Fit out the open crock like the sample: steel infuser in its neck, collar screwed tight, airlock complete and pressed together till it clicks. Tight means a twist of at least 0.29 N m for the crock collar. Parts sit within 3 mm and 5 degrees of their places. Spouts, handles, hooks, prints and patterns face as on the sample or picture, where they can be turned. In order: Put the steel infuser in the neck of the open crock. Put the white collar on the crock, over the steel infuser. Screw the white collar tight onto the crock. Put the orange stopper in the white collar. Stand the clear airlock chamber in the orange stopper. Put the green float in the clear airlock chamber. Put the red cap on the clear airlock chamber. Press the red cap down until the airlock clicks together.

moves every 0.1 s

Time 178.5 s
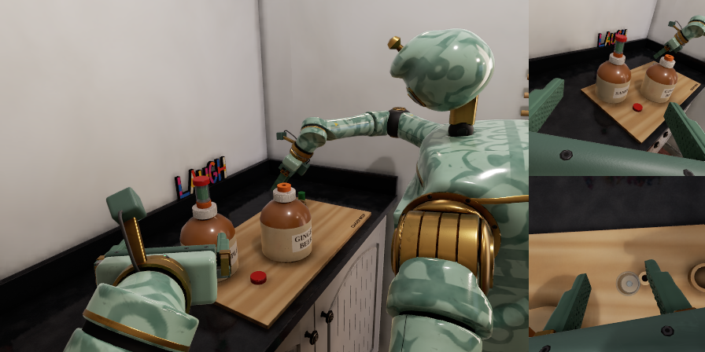C519 R504602516449583523542500591060e601555524 L468554352488519598599505511110e517601285

R502511505
hold
hold
hold
R501507499
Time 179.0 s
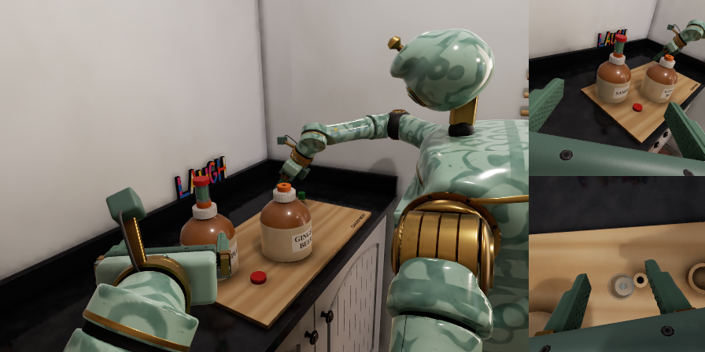C519 R505605517450583525543500590060e602556524 L468554352488519598599505511110e517601285

R501515499e500503500
R501521500
R501521500
R501521499
R500517499
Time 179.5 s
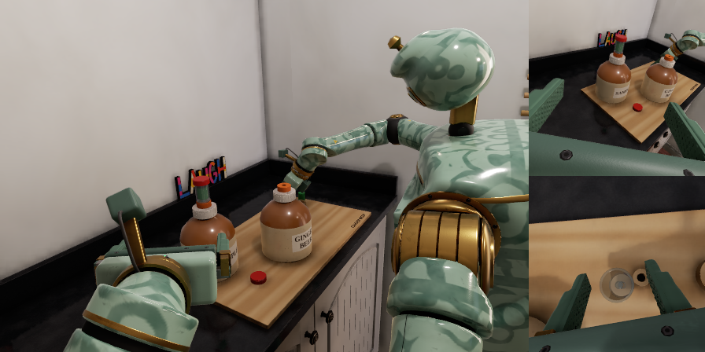C519 R505616517450583525543499590060e601560524 L468554352488519598599505511110e518601285

R500510500
hold
hold
hold
R500499500500500500460
R500499500500500500460
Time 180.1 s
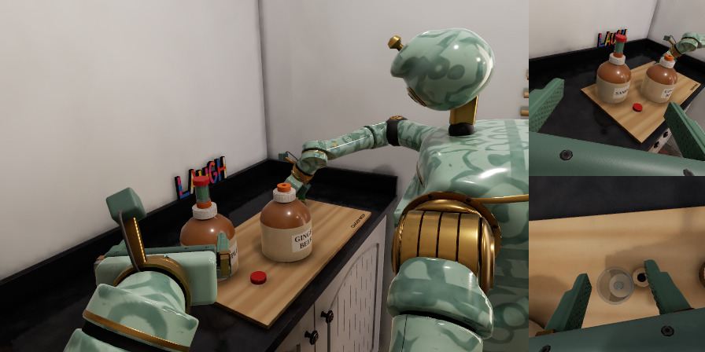C519 R505618517450583525543499590045e601561524 L468554352488519598599505511110e517601285

R500500500500500501460
R501500499500500501490
R501500499500500500490
R500500500500500499490
hold
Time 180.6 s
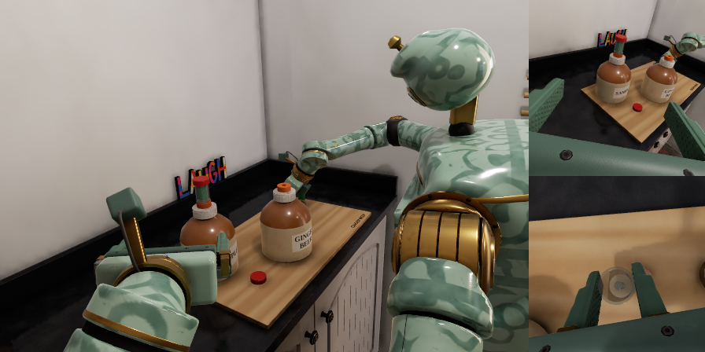C519 R505618517450583525543499590033e601561524 L468554352488519598599505511110e518601285

hold
hold
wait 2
R501490499500499500500
R503479496500498500500
R507468488500497500500
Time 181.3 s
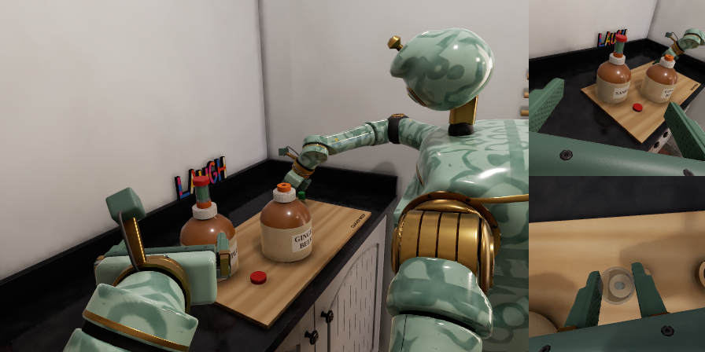C519 R506612516449583524542500591033e602560524 L468554352488519598599505511110e517601285

R511461480500495500500
R514457474500494500500
R515458470500494500500
R514460467500494500500e503477498
R513461466500494499500e500478498
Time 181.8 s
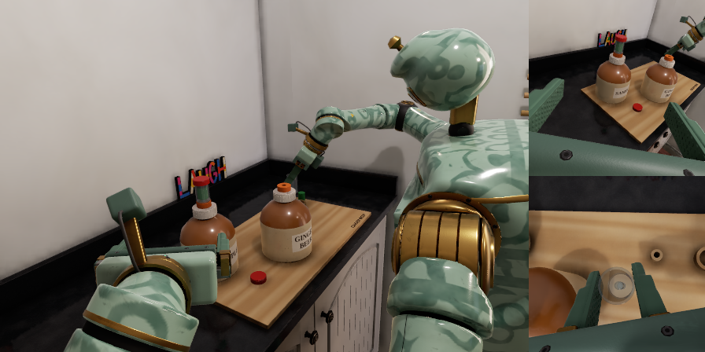C519 R513589501447582518532500595033e606550524 L468554352488519598599505511110e517601285

R512462464500493499500e495481497
R510463462500493500500e493481496
R508464460500493500500e489478495
R506466458500493499500
R501469458500492499500
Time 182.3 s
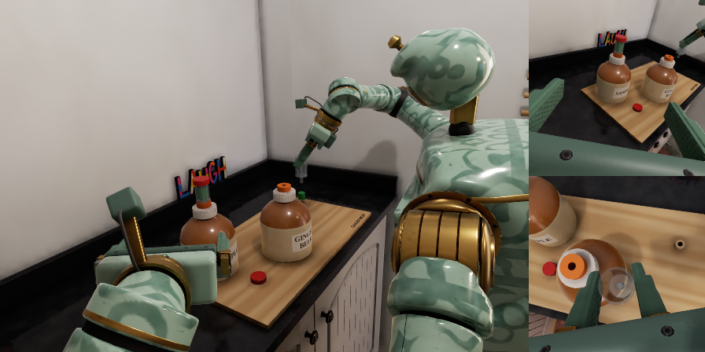C519 R517570479445583512520499598033e601539521 L468554352488519598599505511110e518601285

R497474459500492500500
R492483468499493500500
R489491480499495500500
R492497491
R498499497
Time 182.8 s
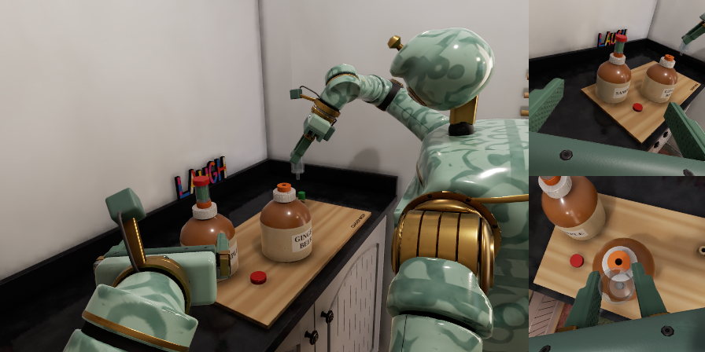C519 R513564467445583506510500599033e591532517 L468554352488519598599505511110e518601285

hold
R501499500
R498499501
R490500502
R482501502
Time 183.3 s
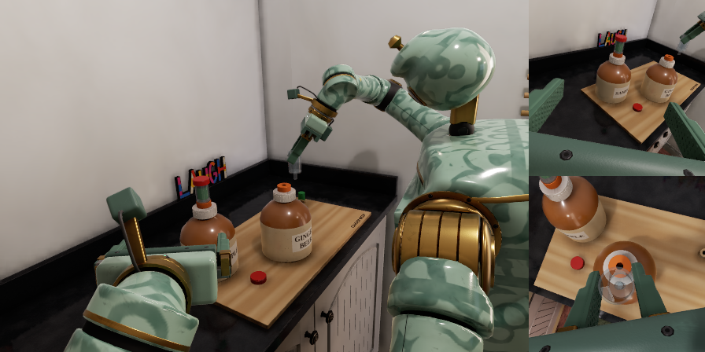C519 R511564467445583506511500599033e589532517 L468554352488519598599505511110e518601285

R480504502
R482507501
R490507501
R497506500
R501508500
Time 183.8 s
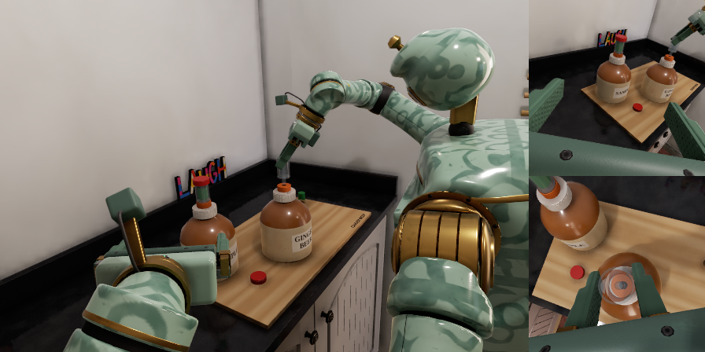C519 R504567468444583506511500599033e584534515 L468554352488519598599505511110e518601285

R501511500
R501513500500499500500
R500512500
R501507500
R501502499
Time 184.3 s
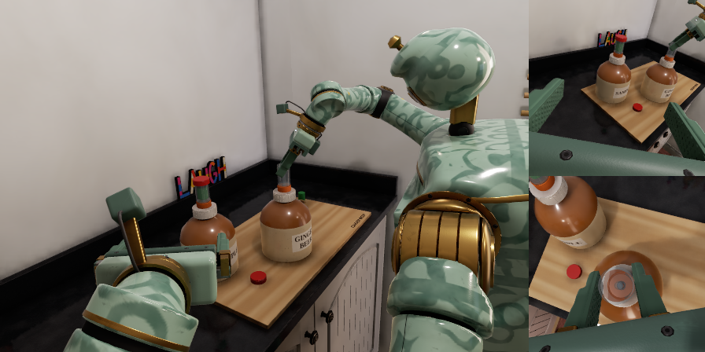C519 R505572468444583506510500600033e585537516 L468554352488519598599505511110e518601285

hold
hold
R500501500499500499517
hold
hold
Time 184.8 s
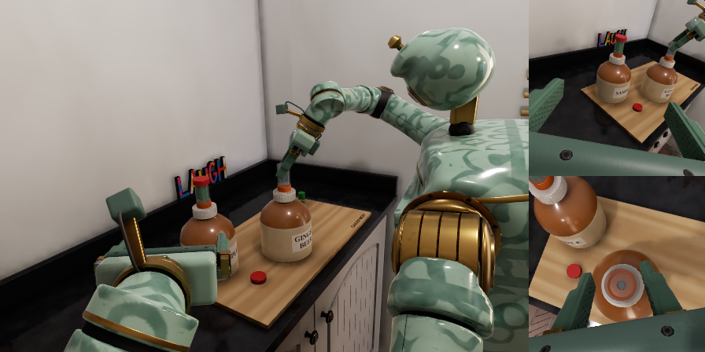C519 R504573468445583505510500600050e584537516 L468554352488519598599505511110e518601285

R501500499
hold
hold
hold
hold
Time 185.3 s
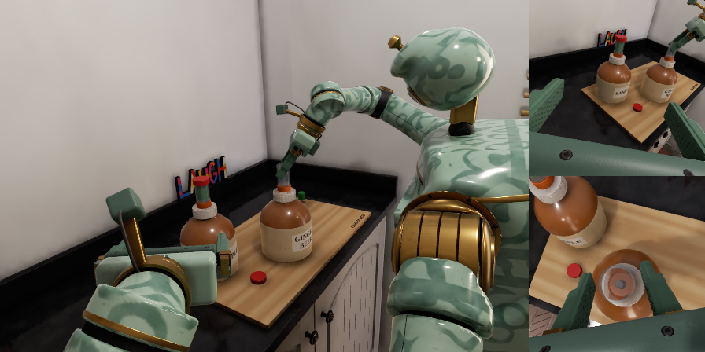C519 R505573468445583505510500600050e584537516 L468554352488519598599505511110e518601285

hold
hold
hold
R496492502500504501500
R491485506500507501500
R486487517500510500500
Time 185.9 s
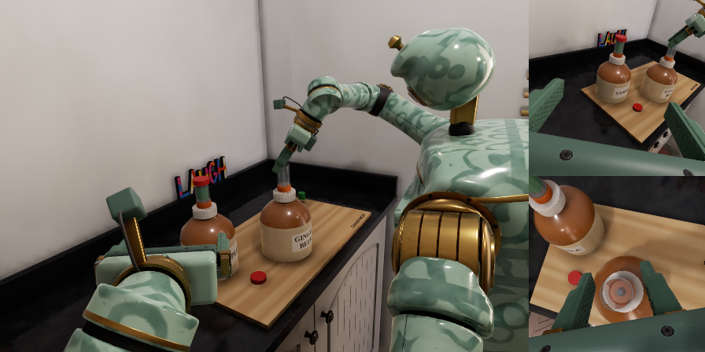C519 R502569470445583509517500599050e583535515 L468554352488519598599505511110e518601285

R485495529500513500500
R490505540500516500500
R497513548501517500500
R504518551501517501500
R509521550500517501500
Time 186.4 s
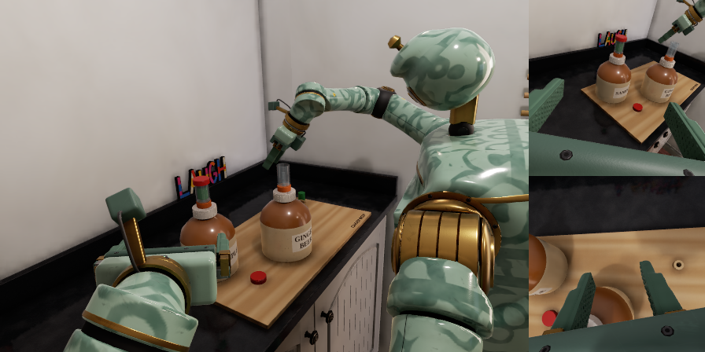C519 R499575494450583526545500589050e586537517 L468554352488519598599505511110e518601285

R512522549500517500500
R514522547501516500500e520509508
R516523545501515501500
R518524545500515501500
R519525545500515500500
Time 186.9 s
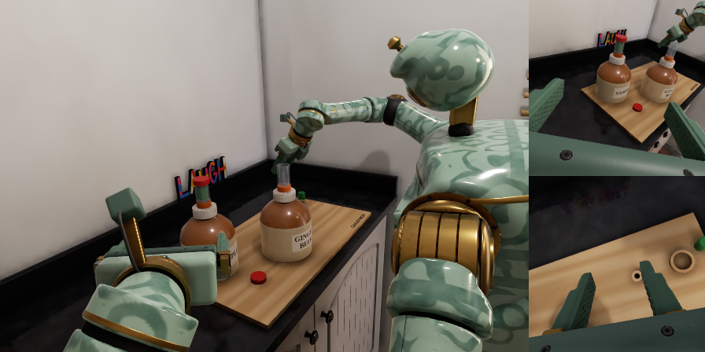C519 R507588520459582539569500572050e597545522 L468554352488519598599505511110e517601285

R520525544501515500500
R521526544501516500500
R521526543500516500500
R521526542500515500500
R521527541501514500500
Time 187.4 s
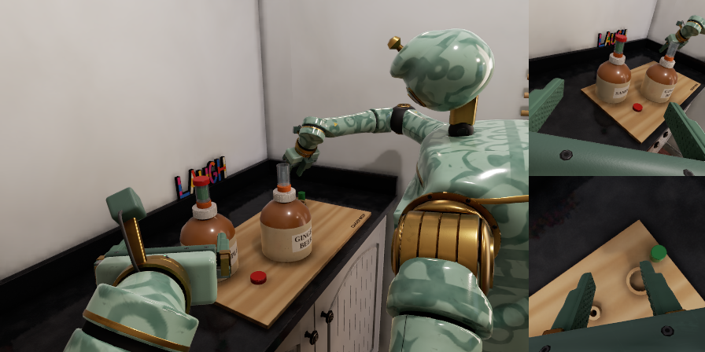C519 R519602544472582549587500549050e605552524 L468554352488519598599505511110e517601285

R522528539501514500500
R521527535500513501500
R515523525500509501500e505506500
R510518516500506500500
R505509507
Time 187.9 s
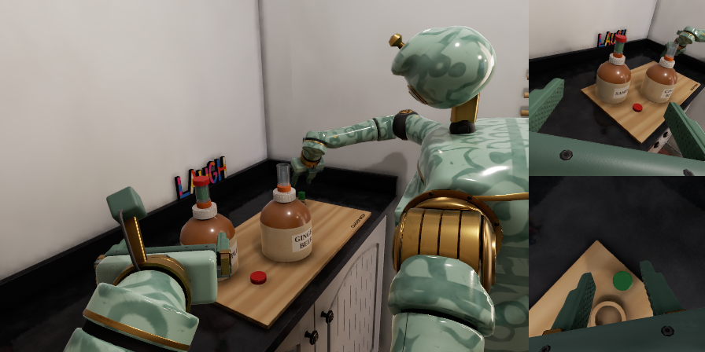C519 R527615558481582554594500533050e609557525 L468554352488519598599505511110e518601285

hold
hold
hold
R500507500
R499515501
R499518501
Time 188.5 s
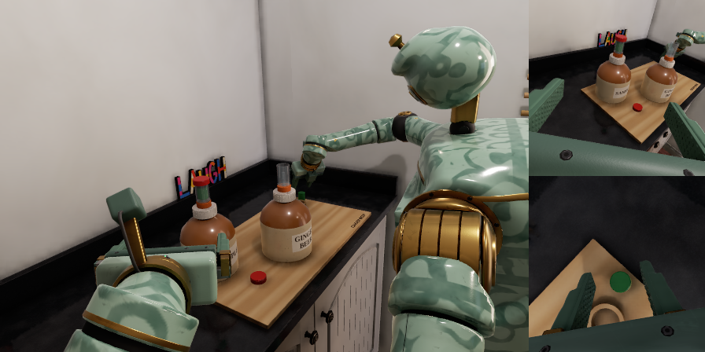C519 R527619558481582554594500533050e608559525 L468554352488519598599505511110e518601285

R500516500
R501510500
hold
hold
hold
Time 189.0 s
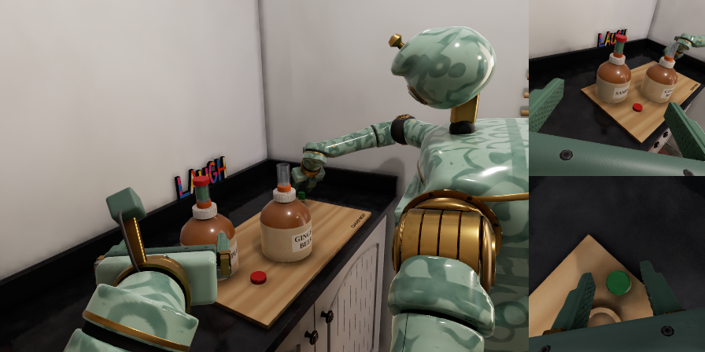C519 R527623559481582554594500533050e608561525 L468554352488519598599505511110e518601285

R500499499500500500474
hold
hold
R500500500500500500497
hold
hold
R501500500500500500496
R501500500500500500508
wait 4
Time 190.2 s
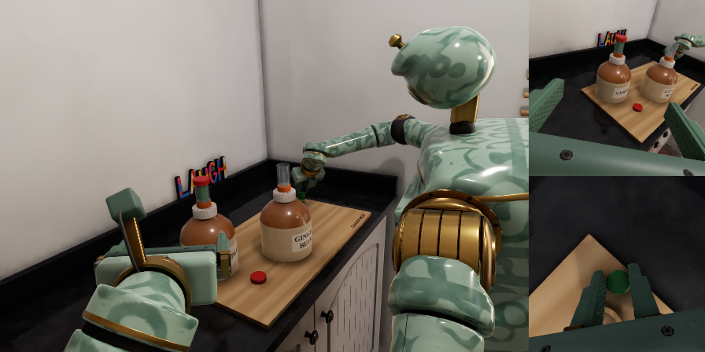C519 R527623558481582554594500533025e608561525 L468554352488519598599505511110e518601285

R500489498500499500500
R500478494500497500500
R499467484500492500500
R499462475501488500500
R497460467501485500500
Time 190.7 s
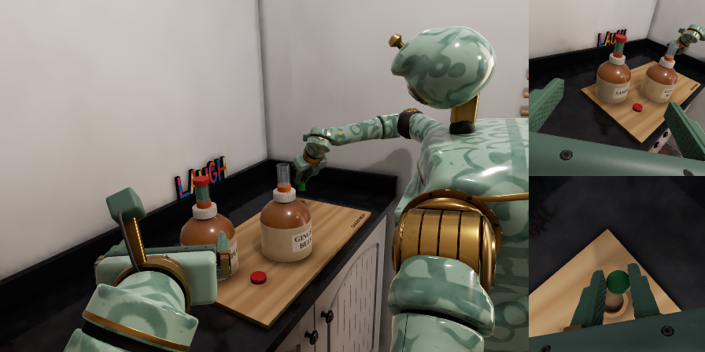C519 R527610552475582552590500544025e612556525 L468554352488519598599505511110e518601285

R497462463500484500500
R496463459499484499500
R496465458500484499500
R495466456500484500500
R495468455500484500500e497484498 Le500500499
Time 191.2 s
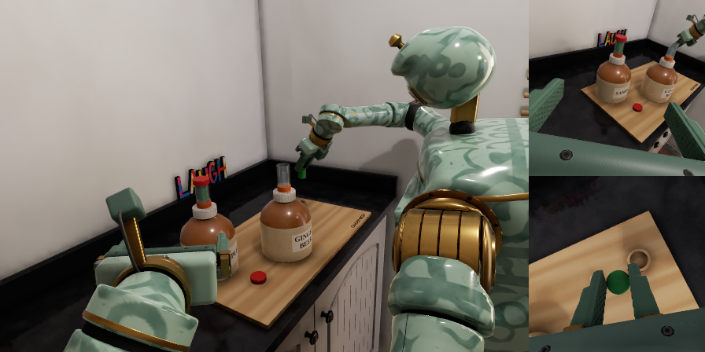C519 R524589527460582541571500570025e616550524 L468554352488519598599505511110e518601285

R494469454500484500500
R494469453499485499500
R494471453499485499500
R493471452500484500500
R493472452500484500500
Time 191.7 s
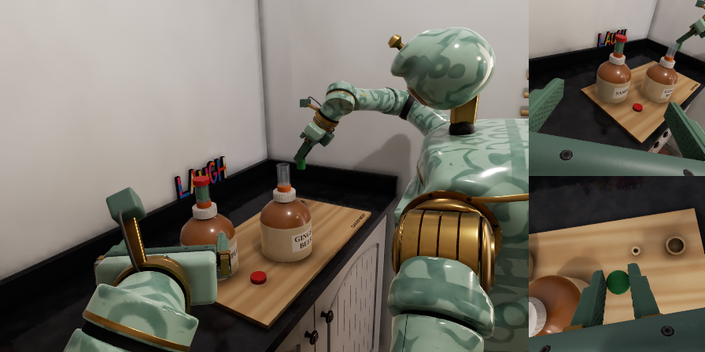C519 R520573502450582528548499588025e610541523 L468554352488519598599505511110e518601285

R493472451500484500500
R492474451500484500500
R491474451499484500500e478480491
R490475451499484500500
R489478454500484500500
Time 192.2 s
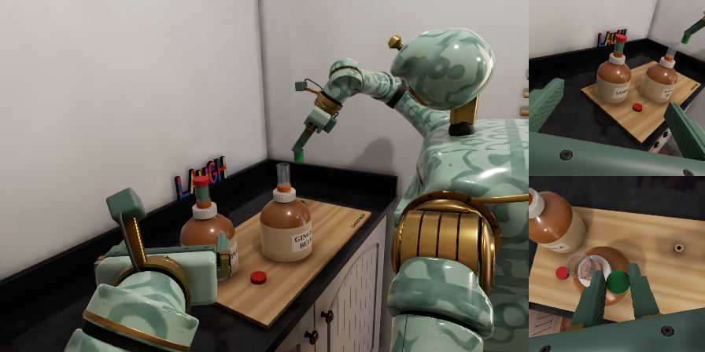C519 R516559476444582512521499598025e598531518 L468554352488519598599505511110e518601285

R488484464500487500500
R488490477499491500500
R493495489
R498498497
hold
hold
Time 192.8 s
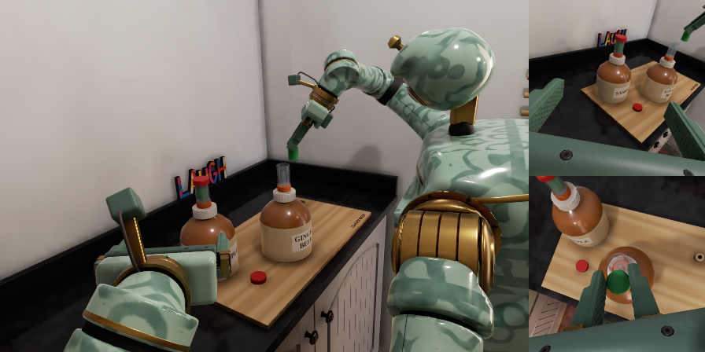C519 R512555467443582506510500599025e591528515 L468554352488519598599505511110e518601285

R492501501
R485502501
R484505501
R487507501
R493507501
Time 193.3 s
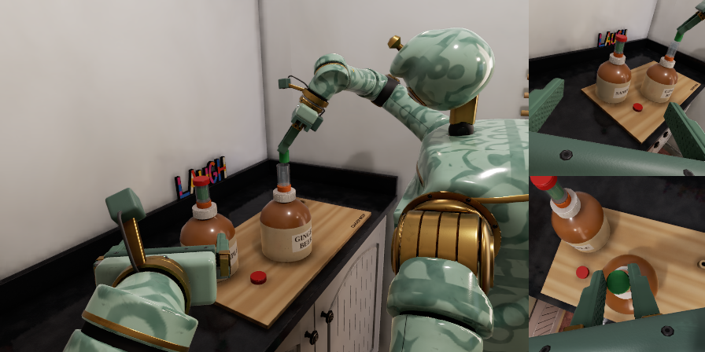C519 R505557468443582506510500599025e586529514 L468554352488519598599505511110e518601285

R498506500
R501509500
R501512500
R501514500
R500512500
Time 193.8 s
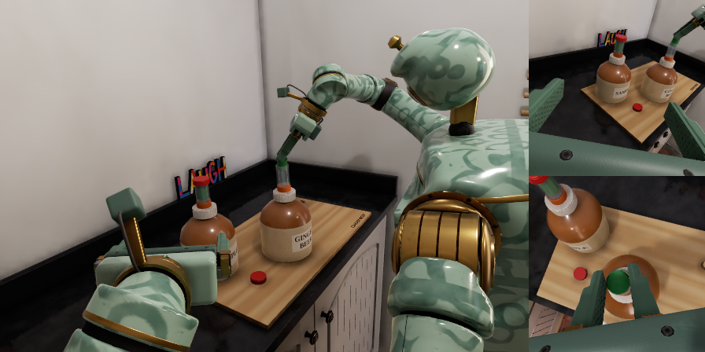C519 R505563468443582506510500599025e586532515 L468554352488519598599505511110e518601285

R501507500
hold
hold
hold
R500500500500500500537
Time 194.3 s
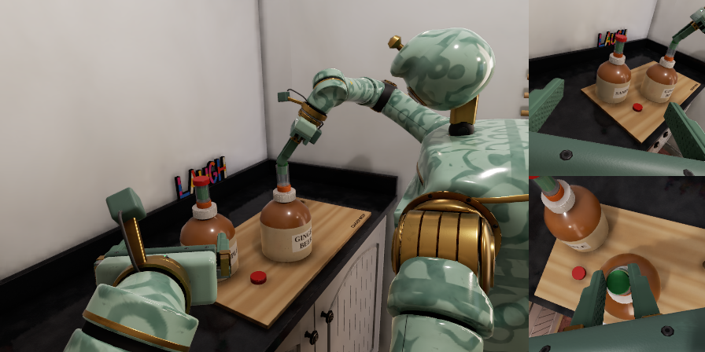C519 R505565468443582506510500599025e586533515 L468554352488519598599505511110e518601285

hold
hold
hold
hold
hold
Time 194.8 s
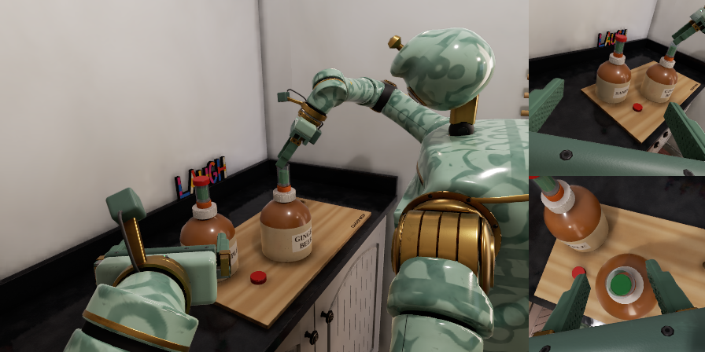C519 R505565468443582506510500599062e586533515 L468554352488519598599505511110e518601285

hold
hold
hold
hold
hold
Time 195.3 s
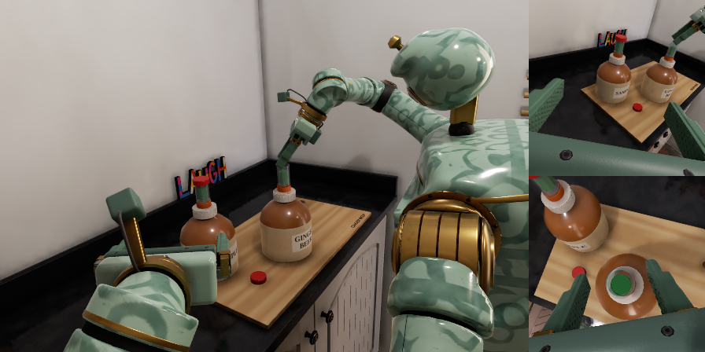C519 R505565468443582506510500599062e586533515 L468554352488519598599505511110e518601285

R495493496500501500500
R489487491500503500500
R479494481500504500500
R471507472500504500500
R469521469500505500500
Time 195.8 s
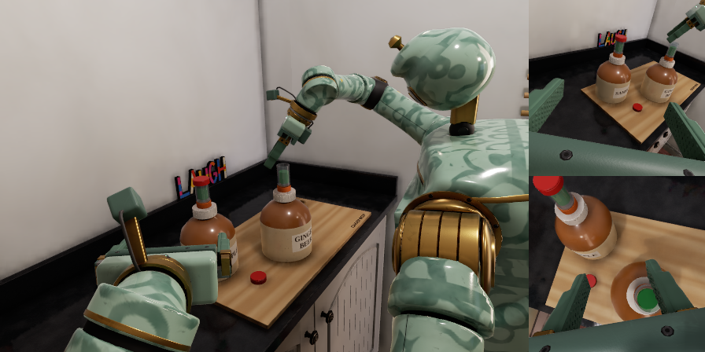C519 R496564460444582509515500599062e574529508 L468554352488519597599505511110e518601285

R474530470500505500500
R480539472499505500500
R485543474499505500500
R489547477500504501500
R493549479500504501500
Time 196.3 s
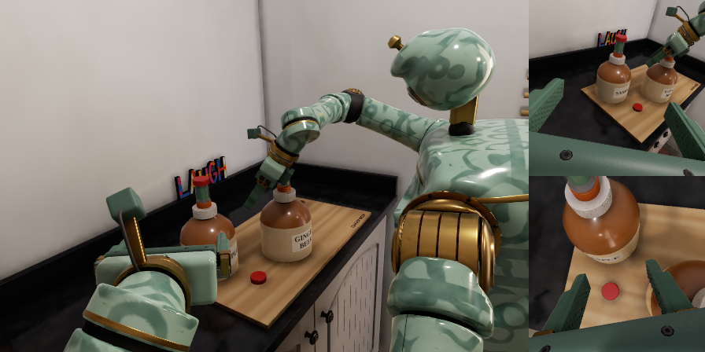C519 R486585445445583514525500597062e556537497 L468554352488519597599505511110e518601285

R497549481500504500500
R500550483499504500500
R502550485499504500500
R503547488500504500500e487523487
R504537492500504500500e490513488
